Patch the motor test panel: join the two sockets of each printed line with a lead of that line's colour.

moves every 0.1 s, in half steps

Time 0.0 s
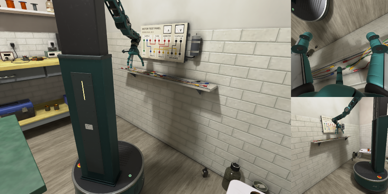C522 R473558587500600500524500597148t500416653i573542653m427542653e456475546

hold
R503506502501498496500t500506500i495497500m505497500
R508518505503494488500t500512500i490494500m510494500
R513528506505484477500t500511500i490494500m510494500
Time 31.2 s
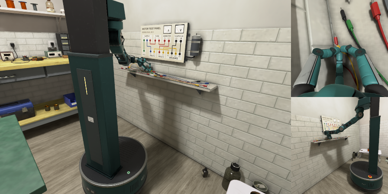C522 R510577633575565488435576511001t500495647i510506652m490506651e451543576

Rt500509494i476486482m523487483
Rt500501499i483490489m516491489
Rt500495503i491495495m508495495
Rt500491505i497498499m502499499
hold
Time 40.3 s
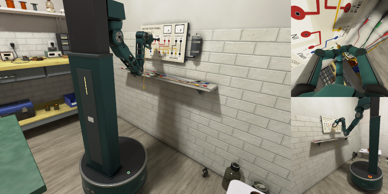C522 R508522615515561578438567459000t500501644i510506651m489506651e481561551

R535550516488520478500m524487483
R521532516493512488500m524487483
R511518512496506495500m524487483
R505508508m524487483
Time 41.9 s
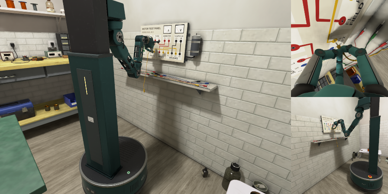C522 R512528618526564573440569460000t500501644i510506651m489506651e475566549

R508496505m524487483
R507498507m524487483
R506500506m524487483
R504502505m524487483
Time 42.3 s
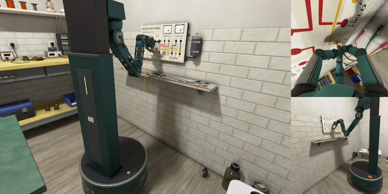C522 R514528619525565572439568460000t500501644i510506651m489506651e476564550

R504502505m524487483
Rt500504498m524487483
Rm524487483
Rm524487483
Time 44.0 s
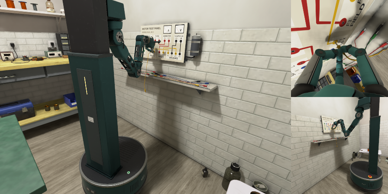C522 R513528619525565572439568460000t500501645i510506651m490506651e476565550

R506500506
R506500506
hold
Rm521488486
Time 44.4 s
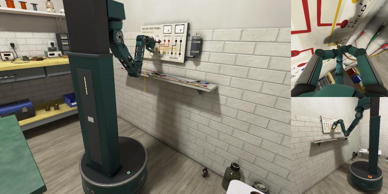C522 R514529620525565572439568460000t500501645i510506651m490506651e476565550

hold
hold
R502500504504502498500m520488486
R506498506507504497500i480488486
R510500511
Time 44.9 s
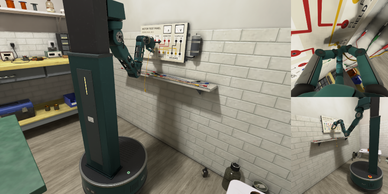C522 R515528620526563573439570461000t500501645i510506651m490506651e475565549

R512502515t500502499
R515504517501500498500
R513506516
R513506516
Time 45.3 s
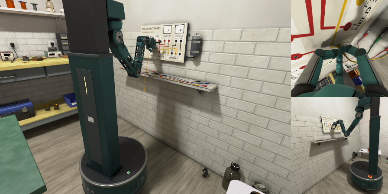C522 R516528622527562574440570463000t500501645i510506651m490506651e476565549

R513506516
hold
R508504510
hold
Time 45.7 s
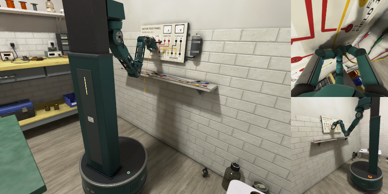C522 R517529623527562574440570463000t500501645i510506651m490506651e476565550

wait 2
Rt500497502i487493492m512493493
Rt500491505i495497498m504498498
R504502505t500490505i496498498m503498498
R498500499t500487505i501500499m499501500
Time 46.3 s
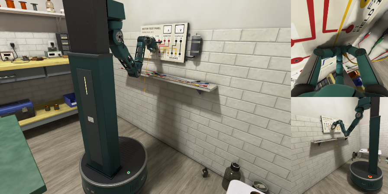C522 R517528623527562574440571463003t500493649i510506652m490506651e476565550

R495500497t500487504i505503501m495503501
R497500498t500489503i506503501m494503501
R499498497501502498500t500490504m495503501
R501496498502506497500t500491504m498501501
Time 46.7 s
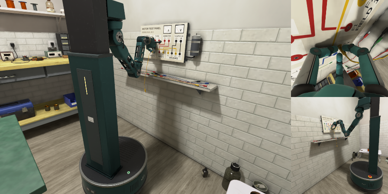C522 R517528622528561574440571464016t500487650i515509652m485509652e475565550

R491500492504510498500t500491504
R477508480505516496500t500490504
R475512479506518494500
R484512492506514494500t500501500
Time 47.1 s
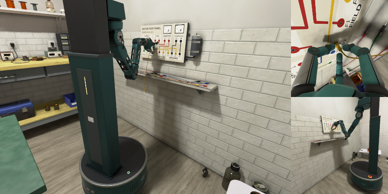C522 R513529619537558573439574472023t500477654i516509652m484509653e469569548

R493508500504510498500t500504499
hold
Rt500503499
Rt500503499m501499500
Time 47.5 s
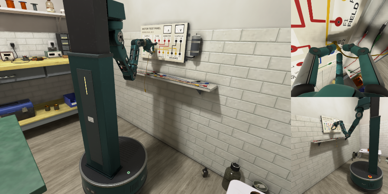C522 R513530619541556572438575476020t500482653i516509652m484509653e466570547

Rt500506499i496498500m505497500
R500500500t500506500
Rt500505500i496497500m505497500
Rt500505500i495497500m505497500
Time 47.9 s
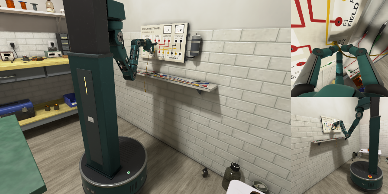C522 R513530619541556572438575476009t500488653i512507653m489506653e466570547

Rt500503500m505497500
Rt500500499i495497500m501499499
Rt500502499i499499499m503498498
Rt500512494i486492491m516491490
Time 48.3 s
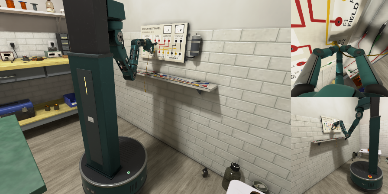C522 R513530619541556572438575476005t500489652i509505653m490506653e466570547

Rt500520489i478487483m525485482
Rt500519489i477487483m526485481
R502500501
R504500505t500512493i481489487m521488486
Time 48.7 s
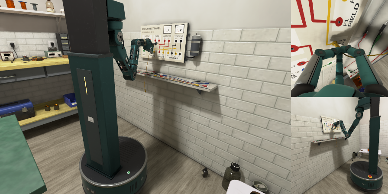C522 R513530619541556572438575476000t500496650i508505652m493504652e466570547

R508500510t500507496i486492491m515491490
R513502513t500502499i491495495m510494494
R518504516t500500501i493496497m508495496
R520506520
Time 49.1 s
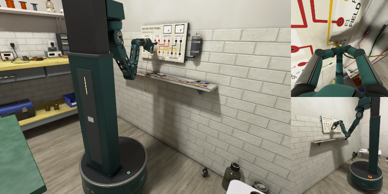C522 R513530620540557572438575476000t500495650i508505652m492505653e467570547

R520506520
R520506520
R520508520t500501499
hold
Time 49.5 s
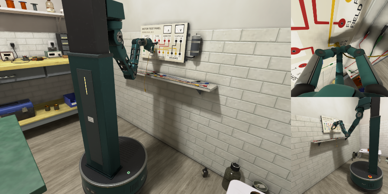C522 R514529621540556572438575476000t500495650i508505652m492505653e468569548

hold
hold
hold
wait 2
R509506508
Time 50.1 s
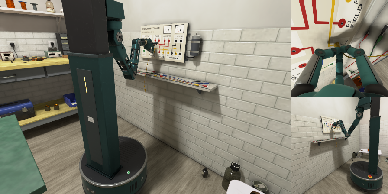C522 R514529620540556572438575476000t500495650i508505652m492505653e468569548

R503504502
R502504501t500498501i497498498m505497497
R502502501t500492501i503502499m498501498
R502500501t500488502i508504500m493504499
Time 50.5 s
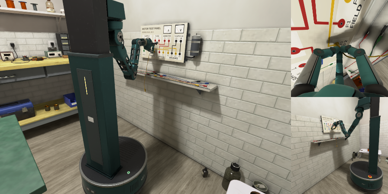C522 R514529620541556572438575476005t500490651i509505651m490506652e468569548

Rt500489502i508505501m492505500
R499498497t500494501m493504501
R499494494m497502500
R497490493i501500500m499500500
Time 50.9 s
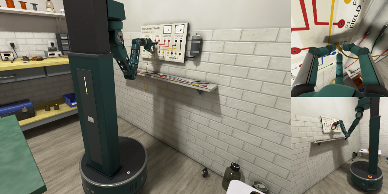C522 R514529620541557572438575476021t500481653i516509653m483510652e468569548

R497488491
R493490488
R494490484501500503500t500497500i502501500m498501500
R493486474505500515500i503502500m497501500
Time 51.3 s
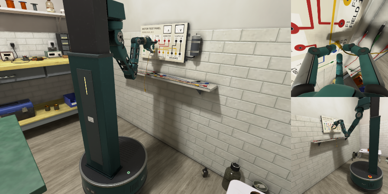C522 R513526617540557572437574476023t500480653i517510653m483510652e468568549

R496486462509502530500t500497500
R501496451515506550500
R506514447518508564500
R508538448517510573500
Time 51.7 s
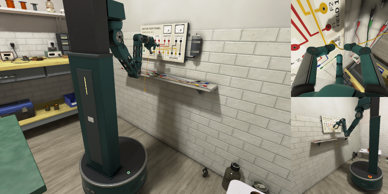C522 R512528607520560578412546487028t500478653i519511653m481511652e476566548

R507562449515514576500
R498582456514518578500
R487596461514520578500
R474600466514522578500
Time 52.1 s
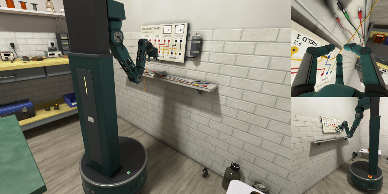C522 R510546597497555583400491502028t500478653i519511653m481511652e479572535

R460598469515526576500
R451594473511530574500
R446590477510536573500
R448590481507542569500
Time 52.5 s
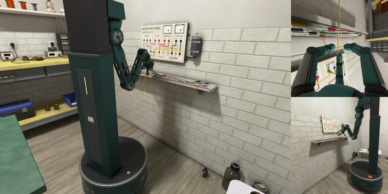C522 R500565592490543590423440521028t500478653i519511653m481511652e465582519

R450594484503548564500
R459596490499554559500
R469600496496560557500
R480598506492564552500
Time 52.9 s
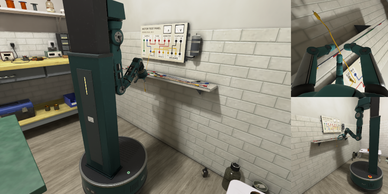C522 R492587590509544590469416544028t500478653i519511653m481511652e449585506

R488596514488566547500
R496586521487564542500
R498576525485562538500
R500558522483552530500
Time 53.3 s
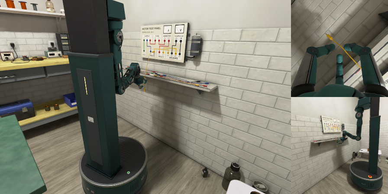C522 R491603594531556577513417555028t500478653i519511653m481511652e449585506

R499540516486538522500
R500520507492522512500
R499506502
R500500500
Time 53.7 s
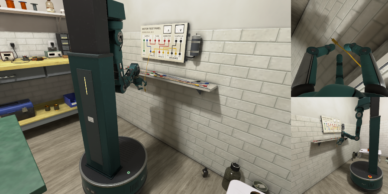C522 R491609596538564566531423556028t500478653i519511653m481511652e451585512

hold
hold
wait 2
R505512503503500495500t500501500i499499500m501500500
R509524508505498489500t500503500i497498500m502499500
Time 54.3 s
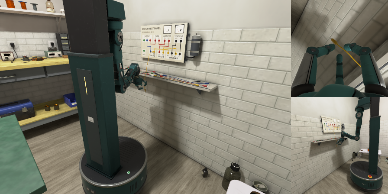C522 R492610596539563567530422555028t500478653i519511653m481511652e450585511

R513538516506498483500t500502499i497498499m502499499
R516542520508498481500t500506498i493496497m507496497
R516534523506500487500t500501500i499499500m501500500
R513522520503500495500t500503499i496498498m503498499
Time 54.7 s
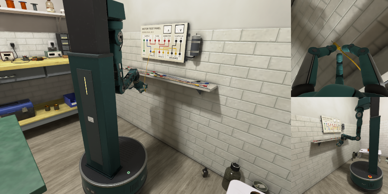C522 R495617600545555570521417552017t500482651i514508651m485509651e449585509

R508512513t500499501i502501501m498501502
Rt500501500i498499500m501499500
Rt500504499i495497498m505497498
Rt500501500i500500501m501499500
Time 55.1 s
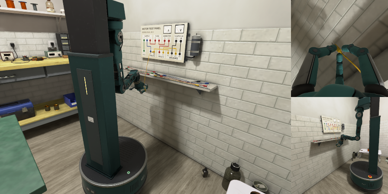C522 R496619602545555571520417552015t500484651i513507651m486508651e450585510

Rt500503499i497498499m504498499
Rt500502501i500500502m500500502
Ri498499501m502499501
Rt500502501i498499501m502499501
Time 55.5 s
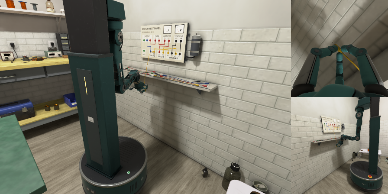C522 R496619602545555571520417552010t500486652i511507652m488507652e450585510

Rt500504500i496498500m503498500
Rt500504500i496498500m504498500
Rt500504500i500500499m499500500
Rt500501499i496498498m504498498
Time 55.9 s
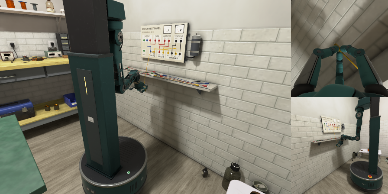C522 R496619602545555571520417552006t500489652i510506653m489506653e450585510

Rt500504497i492495495m508495495
hold
Rt500504498
Rt500504498i492495495m509495495
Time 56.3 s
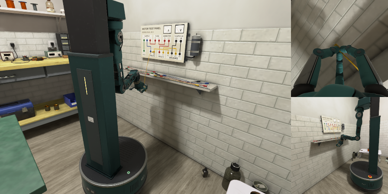C522 R496619602545555571520417552004t500491651i509505652m490506652e450585510

Rt500505498i491495495m510494495
Rt500503499i493496497m507496497
Rt500504499i492495496m508495496
R496496495t500503499i493496496m507496496
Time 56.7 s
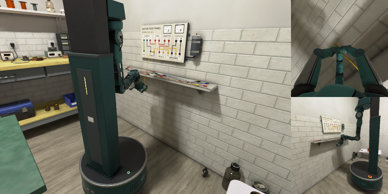C522 R496619602545555571520417552003t500492651i509505652m490506653e450585510

R493492488501498498500t500504498i491495495m509495495
R495482478502490494500i492495496m508495496
R502468471505480489500i491495495m509495495
R512454460508468481500t500503498i493496496m508496496
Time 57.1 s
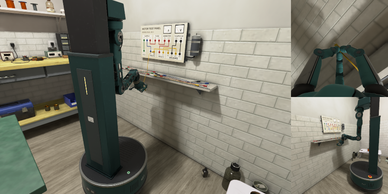C522 R496615598542552575513415552003t500492651i508505652m490506653e448585505

R518440454508458474500t500504498i492495495m508495495
R524430449507452464500i491495495m510494495
R527424448507450457500t500505497i490494494m511494494
R525422447506452451500t500506497i489493493m512493493
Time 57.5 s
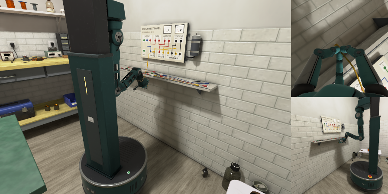C522 R499602589527541587481414546003t500492651i508505652m490506653e442585496

R522420448505454448500t500507497i488493493
R522420452506454444500i487493492m513493492
R524420456506456439500t500505498i489494494m511494494
R530420465502460435500t500502499i493496496m508496496
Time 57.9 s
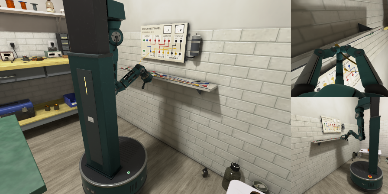C522 R504582577507529596431432525002t500493651i508505652m490506652e438585497

R538420475497464431500
R549420487494468429500
R559418498490472427500t500504498i491495495m509495495
R566414509484476425500i490494495m510494495
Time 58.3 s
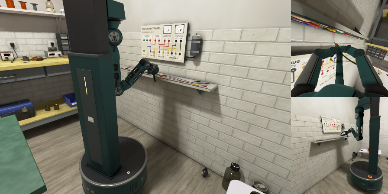C522 R513567574499530595405471509002t500492651i508505652m490506653e450585504

R568410516480482425500t500505497i489494494m511494494
R568404523476486427500t500506497i488493493m512493493
R565402525474490430500t500507496i487493492m513492492
R558404528473494435500t500503498i491495495m509495495
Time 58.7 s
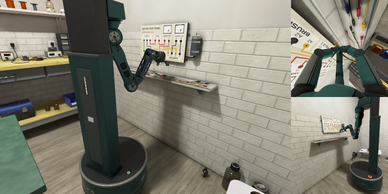C522 R529545578509546588405531494001t500493651i508505652m490506653e474580513

R552412529476496441500t500502499i492496496m508495496
R541430532480498454500
R530454531486500467500t500503499i491495495m509495495
R519480526493502481500t500504498i490494494m510494494
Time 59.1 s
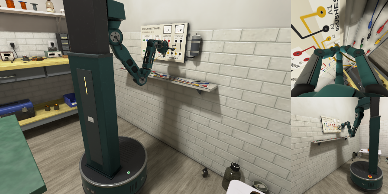C522 R539530584525553581422560485002t500493651i508505653m490506653e488571524

R510498521498502492500t500505497i489494493m511493493
R507504512t500506497i488493493m512493493
Rt500507497i487492492m513492492
R500500500t500502499i492496496m508495496
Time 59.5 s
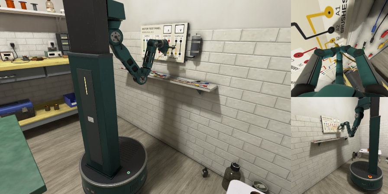C522 R541530587528553580424563485001t500494651i508505652m490506653e488571525

hold
hold
Rt500502499i491495495m509495495
Rt500503499i490494494m511494494
